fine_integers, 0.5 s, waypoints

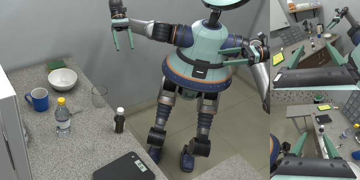R 256 -380 322, 72 42 -56, 48 -87 -3, 58. L 314 54 409, 23 -95 -22, -97 -22 -7, 80. Camera 1458 -169 1135, -75 -9 -66, -20 97 10
25558,-38024,32207,-24892,-6211,-13065,5800,31390,5435,40898,15303,-12948,13032,8000

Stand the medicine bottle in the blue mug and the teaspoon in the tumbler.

40659,-34634,21640,-29172,-1932,-8967,5800,31389,5458,40890,15297,-12944,13031,8000
